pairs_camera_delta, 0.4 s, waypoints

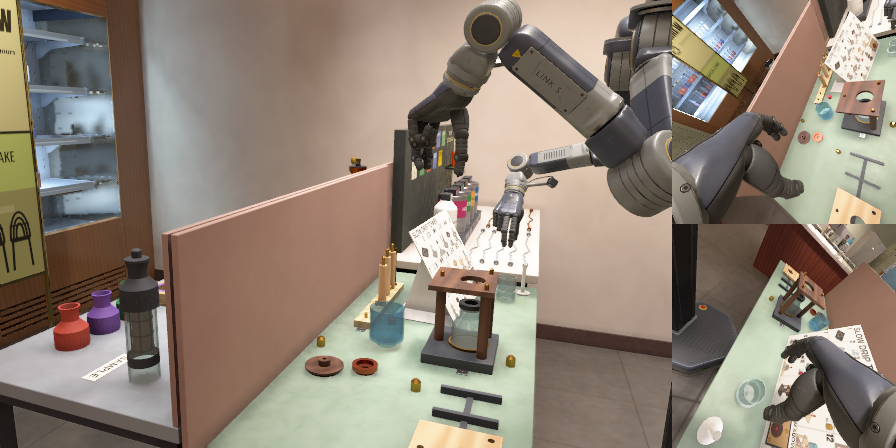R 524 46 1573, -2 98 21, -51 17 -84, 79, tips 15 0 125, 23 94 126, 6 94 125, -10 40 66, -22 39 59. L 175 -100 880, -1 98 21, 48 19 -86, 74, tips 15 -2 124, 23 -91 125, 6 -91 125, -10 -41 66, -21 -39 59. Base. Camera 559, 1 -98 -21

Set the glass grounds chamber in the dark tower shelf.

R: position x=-1 y=+91 z=+19 rotation rx=+0.1 ry=+0.0 rz=+0.1 grip=-1 thumb thumb_x=+0 thumb_y=+0 thumb_z=+0 index index_x=+0 index_y=+0 index_z=+0 middle middle_x=+0 middle_y=+0 middle_z=+0 ring ring_x=+0 ring_y=+0 ring_z=+0 little little_x=+0 little_y=+0 little_z=+0 | L: position x=+0 y=+91 z=+20 grip=+1 thumb thumb_x=+0 thumb_y=+0 thumb_z=+0 index index_x=+0 index_y=+0 index_z=+0 middle middle_x=+0 middle_y=+0 middle_z=+0 ring ring_x=+0 ring_y=+0 ring_z=+0 little little_x=+0 little_y=+0 little_z=+0 | base forward=+0 left=+0 turn_left=+0.0
